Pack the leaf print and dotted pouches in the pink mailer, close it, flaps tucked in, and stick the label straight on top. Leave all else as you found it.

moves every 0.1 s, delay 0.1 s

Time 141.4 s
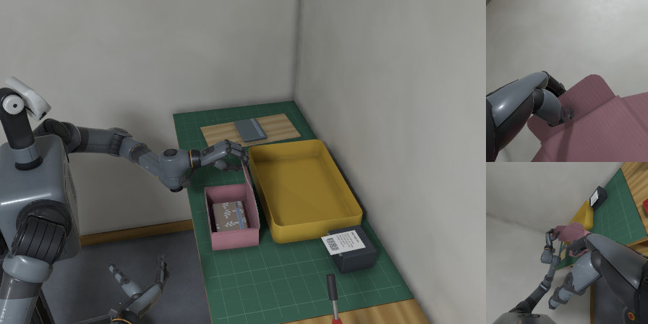C536 R435718446460484590586528543096t517487622i529606623m506607625r482607621e356758410 L499723553584552513448585492004t517464623i524443624m506446623r487446622e386741608

L494520500502500484500t501489497r500505498
L495522500502500488500t501493498i500504499r500504498
L497522500501500493500t500499500i500502499m500502499r500503499
L500521501500501497500t500503501i500501499m500502499r500502500
L501519500t500504501i500500499m500501499r500501500
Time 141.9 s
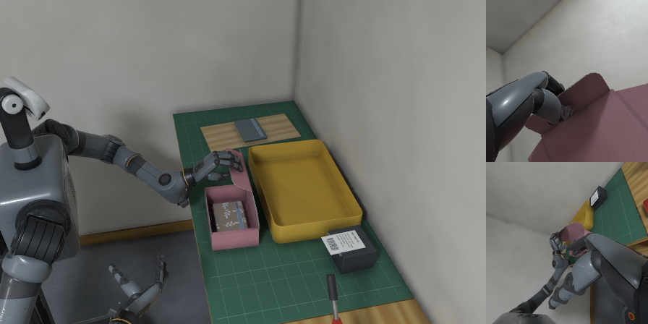C536 R435718446460485590586528543096t517487622i529606623m506607625r482607621e355758411 L495729552595528516472596496000t517459621i524443624m506443625r487443622e380747607

L501516500i500502499m500503499r500502499
R501500500 L500516500t500502500i500502500m500502499r500501499
L500517500t500504500i500500499m500501499r500499499
L501520500499500501500t500511500i501493499m500493499r499494499
L502521500t500506501i500498499m500499498r499494498
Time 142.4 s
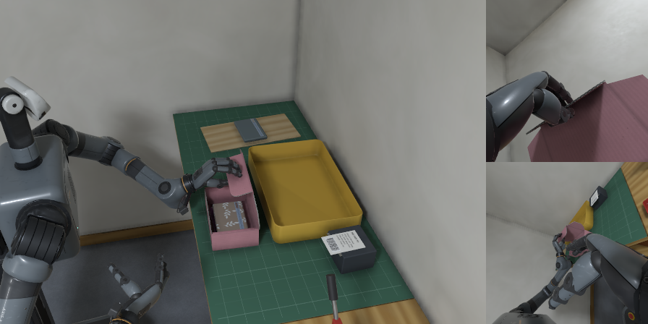C536 R435718446460484590586528543096t517487622i529606623m506607625r482607621e356758411 L494735552595526515474597497010t517465622i525439625m506438626r486440623e378749607

L503521501t500511500i501494499m500497497r499492498
L503519501t500506501i500496500m500501497r499492498
L503515501t500510500i501491499m500495497r499490499
L503512501i501490500m500494499r499493500
L502508500t500504500i501492500m500496499r500497501
